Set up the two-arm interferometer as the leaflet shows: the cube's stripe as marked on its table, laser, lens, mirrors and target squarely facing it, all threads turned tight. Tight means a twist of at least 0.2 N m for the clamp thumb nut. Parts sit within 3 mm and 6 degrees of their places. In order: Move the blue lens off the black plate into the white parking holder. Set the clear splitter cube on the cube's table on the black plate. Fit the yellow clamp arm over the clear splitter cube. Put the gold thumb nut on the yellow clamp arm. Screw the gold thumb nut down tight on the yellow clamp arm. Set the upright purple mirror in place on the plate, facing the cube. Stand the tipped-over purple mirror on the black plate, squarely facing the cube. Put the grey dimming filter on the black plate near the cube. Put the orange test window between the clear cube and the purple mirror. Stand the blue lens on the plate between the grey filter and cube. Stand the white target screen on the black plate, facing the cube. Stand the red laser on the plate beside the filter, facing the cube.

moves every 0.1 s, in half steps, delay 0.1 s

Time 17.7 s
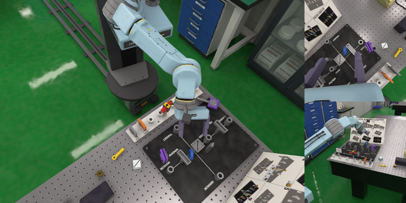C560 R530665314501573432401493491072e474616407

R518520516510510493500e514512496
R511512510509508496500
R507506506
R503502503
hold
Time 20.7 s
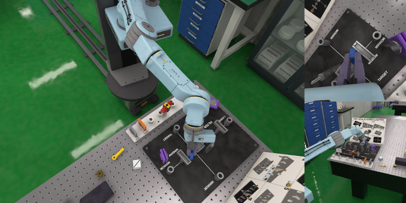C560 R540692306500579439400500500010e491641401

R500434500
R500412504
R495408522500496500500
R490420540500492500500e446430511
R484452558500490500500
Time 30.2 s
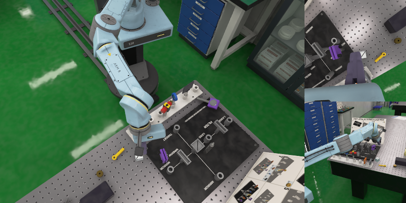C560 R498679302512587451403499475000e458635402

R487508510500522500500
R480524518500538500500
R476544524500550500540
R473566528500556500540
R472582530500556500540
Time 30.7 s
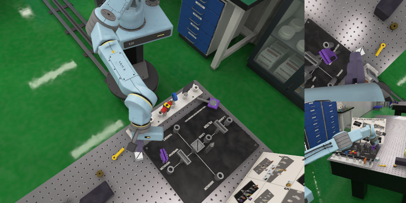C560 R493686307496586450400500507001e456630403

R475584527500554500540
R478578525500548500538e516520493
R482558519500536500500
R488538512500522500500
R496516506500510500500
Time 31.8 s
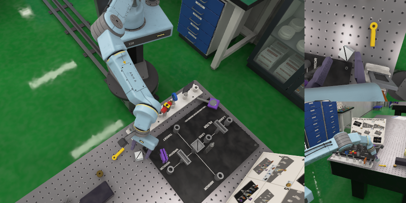C560 R487707313475586456413500549056e461633402

R502532490
R500532491
R501526493500502500500
R500516496500502500460
R502508499500500500460
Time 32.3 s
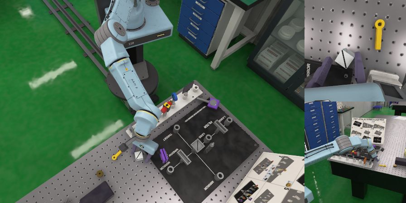C560 R487715311475587457413499550056e463640400

R500502500500498500460
R500500500500500500460
R500498500500500500490
R500498500500500500490
R500496500500500500490
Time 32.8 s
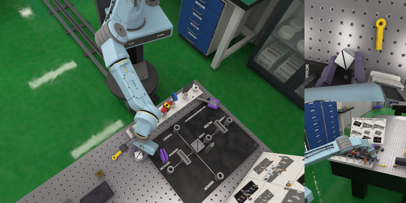C560 R487715311475587457413499549041e464640400

R498484501
R495464502
R488434508
R483410510
R484392514e475434522
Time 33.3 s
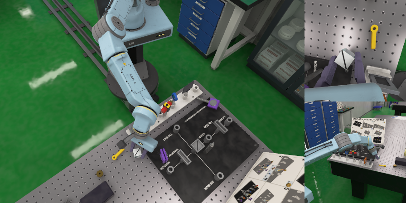C560 R485705312475586457413499549041e462635401

R496392515500496500500
R534412513500490500500
R579442515500484500500
R608474510501480502500
R614492510500478500500
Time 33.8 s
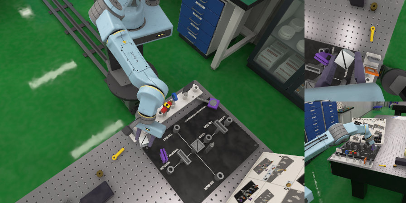C560 R495683316479586454409500541041e462620406

R618500508502478499500e558520492
R618500508500478500500
R618500508500476500500
R616500509499478498500
R607508509499480498500
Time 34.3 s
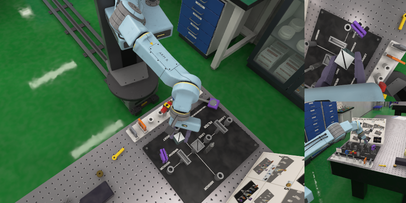C560 R527682318489587452402499521041e479623405

R595514507500482500500
R562522505500488500500
R532526503500494500500
R509518500
hold
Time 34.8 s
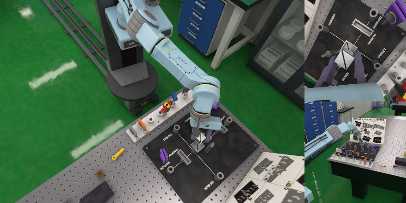C560 R545687320494587451401499510041e492630404

hold
hold
R499508487499500498500
R497518475
R498524481
R501522493498500501500
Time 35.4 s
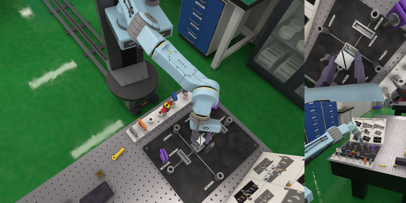C560 R544690317495587451401500510041e494634403

R499516498
R499514498
hold
R500502500
hold
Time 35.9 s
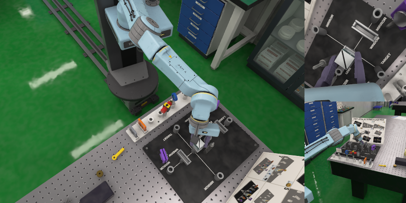C560 R544694316495586450401500510041e495637403

hold
R500500500500500500510
R500500500500500500505
hold
hold
hold
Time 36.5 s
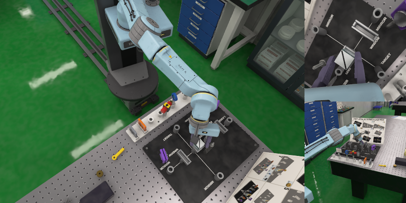C560 R544694316495586450401500510046e495637403

R498498501
R496494502
R497484503
R499472507
R500456511e489476505
R494448511
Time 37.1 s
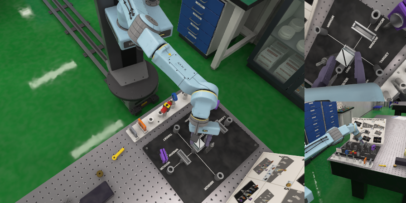C560 R544691317495586450401500510046e494634403

R461464507504510498500
R419488501506520499480
R388506496508528499500
R380514497508530499500
R377518499510530498500
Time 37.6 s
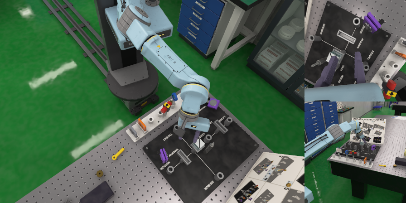C560 R529684318489588454403500523036e483627404

R375518500509530496500e427496498
R374522498509532496500e429504499
R378532498507530497500e437510498
R387554498507528497500
R399572500507524497500
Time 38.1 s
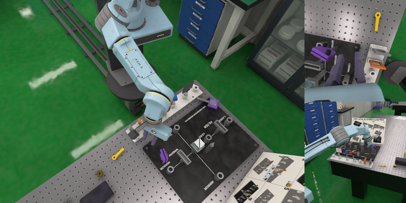C560 R495690318480592466413500549026e464626404

R414582499505522498500
R431578498504518498500
R451560498504512498500
R469540499502508499500
R485518500
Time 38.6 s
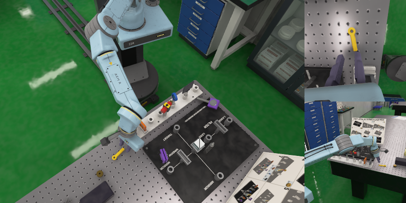C560 R474709317477594474424499564026e455636402

hold
R500500500
hold
R500502500
R501514497
R499526494
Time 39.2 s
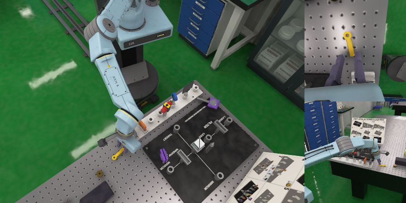C560 R472712317477594475425499566026e454637402

R501526493
R502518495500500500474
R503510497
hold
hold
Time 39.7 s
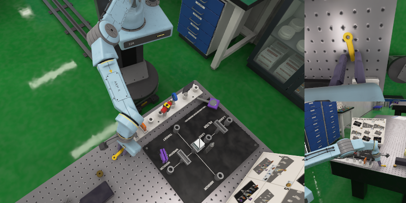C560 R472717316477594475425499566014e456642401

hold
hold
R500498500
R502494499500494500500
R505488498499482498500
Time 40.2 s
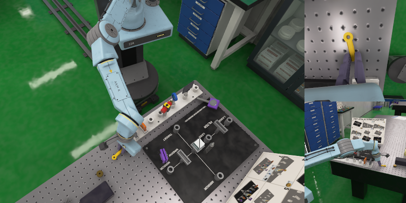C560 R472717316477594475424499565011e456642401

R507488492499464498500e473500503
R510490489500448500500e467508504
R514494487500438500500
R517494488500430500500
R517494488500428500500
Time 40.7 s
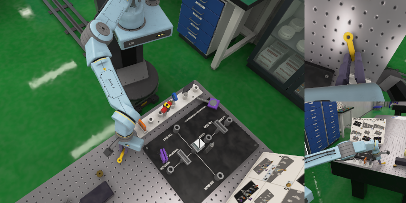C560 R475714314490594467404499527011e449642402

R515496489500430500500
R515498489500434500500
R513498490500440500500
R510498493500454500500
R507500497500470500500
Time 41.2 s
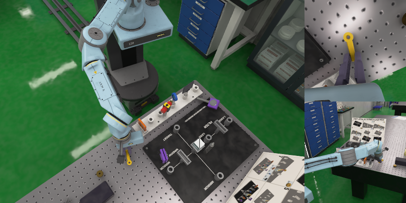C560 R479713311511594468406500467011e444649402

R504500498
R502500499500496500500
hold
hold
R500506500
R500512500
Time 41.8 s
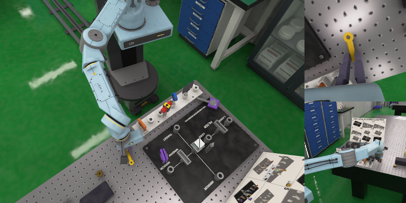C560 R480713310514594469409500458011e444652402

R502514499502500499500
R502514499
R500512500
R497510499
hold
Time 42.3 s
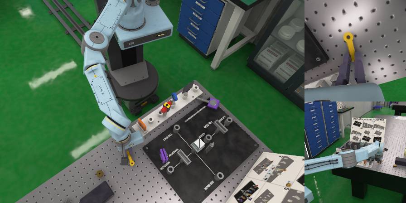C560 R480716310514594470409500458011e445654401

R500502500
hold
hold
R500502500500500500515
hold
hold
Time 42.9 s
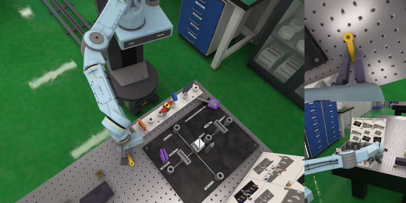C560 R480717310514594469409500458015e445654401

hold
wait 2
R498498501
R496496500
R493484499
R494464501
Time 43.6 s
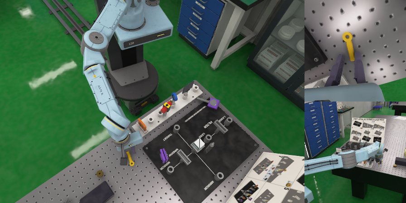C560 R479717310514594469409500458026e445654401

R495454504497512499500e486470504
R500458504495534498500e488458508
R503466503490552498500
R505468502487564499500e519426507
R503474503487568499540e537426505
